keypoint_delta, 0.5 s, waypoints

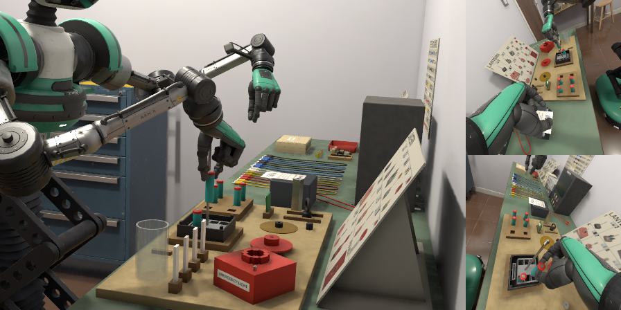R -32 270 1186, -16 98 14, 70 1 72, 6, tips 16 32 124, 16 60 125, 7 45 63, -10 42 56, -22 42 51. L 65 204 1625, -17 99 -4, -24 0 97, 15, tips 15 -26 124, 15 -67 125, 6 -44 75, -10 -40 66, -21 -39 60. Base. Camera 438, 1 19 98, 100 -4 0

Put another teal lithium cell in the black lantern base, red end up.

R499552500505501503497501495t501511497i502490496m500500500r500499500l500500500 L500500500499500505501500496t499500500i500500500m500500500r500500500l500500499 B500500500
